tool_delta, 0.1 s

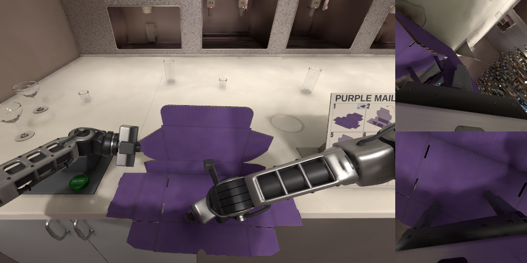R 23 491 280, -22 88 41, 84 -4 54, 110. L -108 378 399, 95 27 16, 15 -82 55, 0. Base. Head -1 38. Camera 510, 0 62 79, 100 0 0

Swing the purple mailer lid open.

R492497508505509501500 L466480503511504506501 B500500500
